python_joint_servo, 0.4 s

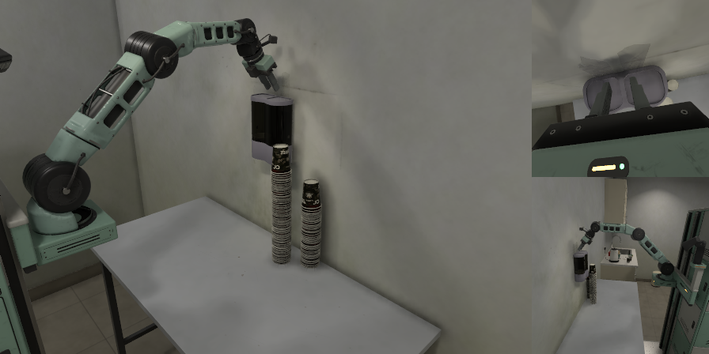R joints 0 40 14 49 -17 56 14, 961 -50 618, 59 0 -81, 0 -100 0, 33. Torso joints 818. Camera 31 -1064 841, 61 69 -38, 75 -66 0
arm.servo_j([-0.008, 0.707, 0.248, 0.857, -0.302, 0.978, 0.237])
arm.gripper.move(0.033)
torso.move(0.818)

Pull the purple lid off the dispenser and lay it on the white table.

arm.servo_j([-0.004, 0.696, 0.247, 0.894, -0.301, 0.952, 0.243])
